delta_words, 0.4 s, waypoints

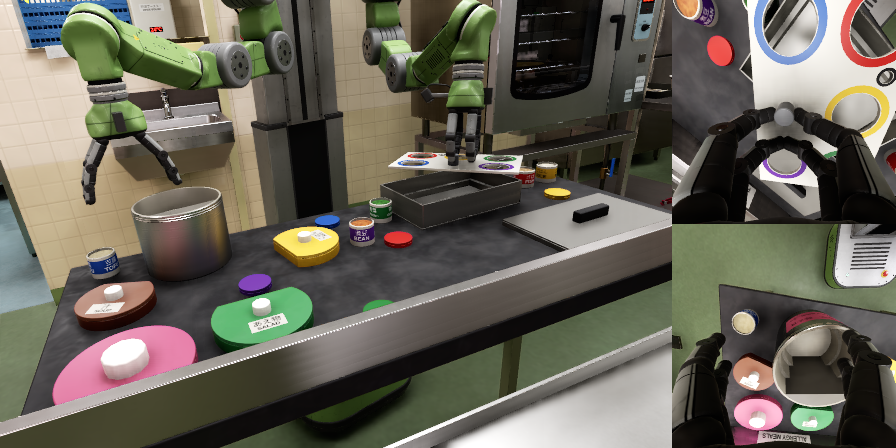R -388 219 763, 0 100 0, 84 0 55, 126, tips 18 -74 147, 18 74 147, -18 74 147, -18 -74 147. L 243 243 882, -7 98 -16, 40 18 90, 15, tips 18 16 146, 18 -15 146, -18 -5 143, -18 5 143. Base. Camera 376, -3 39 92, 100 7 0

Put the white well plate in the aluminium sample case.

R right 0i500500500 L left 9 away 23 cw 30 close 15t500475487i500536480m500526482r500474484 B500500500
